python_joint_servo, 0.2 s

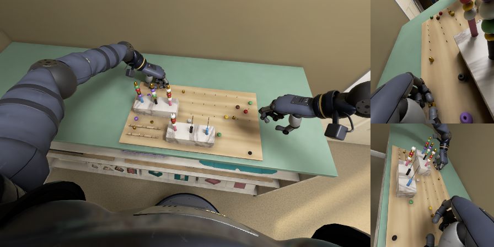R joints 87 78 -99 127 91 -45 -9, 404 -221 161, -6 4 -100, 57 82 0, 11, tips 18 28 107, 17 65 108, 7 44 74, -10 40 66, -22 39 59. L joints 72 28 -99 40 134 -58 -80, 639 214 5, -7 -1 -100, -27 96 0, 1, tips 18 -34 105, 19 -57 108, 6 -44 70, -10 -40 62, -21 -40 56. Torso joints 714. Base. Head 8 60. Camera 116 9 608, 50 7 -86, 14 -99 0
right.servo_j([1.512, 1.364, -1.722, 2.224, 1.596, -0.781, -0.150])
right.gripper.move(0.011)
right.move_thumb(0.018, 0.028, 0.107)
right.move_index(0.017, 0.065, 0.108)
right.move_middle(0.007, 0.044, 0.074)
right.move_ring(-0.010, 0.040, 0.066)
right.move_little(-0.022, 0.039, 0.059)
left.servo_j([1.263, 0.487, -1.735, 0.690, 2.345, -1.018, -1.404])
left.gripper.move(0.001)
left.move_thumb(0.018, -0.034, 0.105)
left.move_index(0.019, -0.057, 0.108)
left.move_middle(0.006, -0.044, 0.070)
left.move_ring(-0.010, -0.040, 0.062)
left.move_little(-0.021, -0.040, 0.056)
torso.move(0.714)
base.move(0.000, 0.000, 0.000)
head.move(0.143, 1.044)

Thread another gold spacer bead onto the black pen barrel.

right.servo_j([1.513, 1.365, -1.722, 2.225, 1.595, -0.781, -0.149])
right.move_thumb(0.018, 0.029, 0.107)
right.move_little(-0.021, 0.039, 0.060)
left.servo_j([1.292, 0.521, -1.738, 0.758, 2.326, -1.011, -1.360])
left.gripper.move(0.000)
left.move_thumb(0.018, -0.038, 0.103)
left.move_index(0.020, -0.051, 0.105)
left.move_middle(0.006, -0.044, 0.067)
left.move_ring(-0.010, -0.040, 0.059)
left.move_little(-0.021, -0.040, 0.054)
